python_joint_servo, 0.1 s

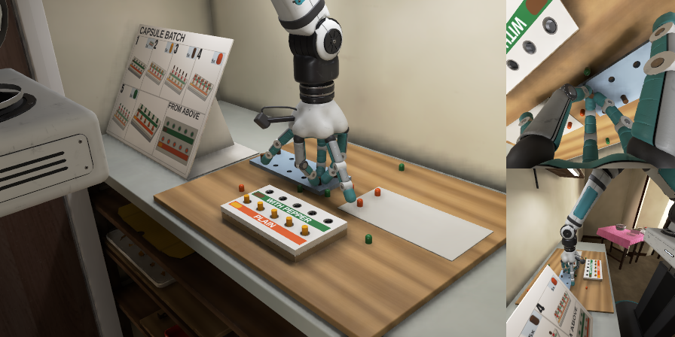R joints -3 49 100 0 31 2, 593 28 38, 0 0 -100, 100 1 0, 5, tips 0 -10 147, 110 -36 131, 7 9 147, -6 8 148, -109 -36 133. Torso joints 807. Base. Camera 2 -589 451, 53 74 -41, 79 -61 -8
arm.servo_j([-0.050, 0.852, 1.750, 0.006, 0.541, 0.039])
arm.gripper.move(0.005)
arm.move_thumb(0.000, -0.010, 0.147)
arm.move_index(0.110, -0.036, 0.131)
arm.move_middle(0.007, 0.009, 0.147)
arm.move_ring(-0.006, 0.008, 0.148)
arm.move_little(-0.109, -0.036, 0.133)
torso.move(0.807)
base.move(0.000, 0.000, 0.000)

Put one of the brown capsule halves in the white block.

arm.servo_j([-0.051, 0.841, 1.755, 0.007, 0.546, 0.038])
arm.gripper.move(0.000)
arm.move_thumb(0.000, -0.003, 0.143)
arm.move_index(0.104, -0.034, 0.136)
arm.move_middle(0.004, 0.005, 0.144)
arm.move_ring(-0.002, 0.004, 0.144)
arm.move_little(-0.103, -0.034, 0.137)
base.move(0.000, 0.000, -0.001)
